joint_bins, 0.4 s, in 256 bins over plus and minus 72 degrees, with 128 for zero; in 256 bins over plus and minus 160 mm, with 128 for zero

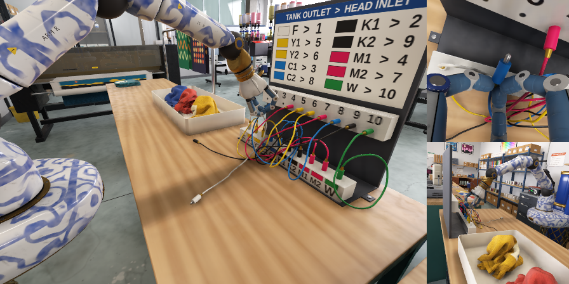R joints -13 48 -11 68 -1 34 110, 763 53 961, 51 -7 -86, -20 -98 -3, 3, tips 0 -13 132, 9 6 131, -2 3 132. Torso joints 528. Base. Camera 288 -480 1190, 41 80 -44, 88 -47 -3

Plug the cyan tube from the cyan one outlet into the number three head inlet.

129 137 127 114 130 132 132 0 128 128 128 128 128 128 128 128 128 128 128 128 128
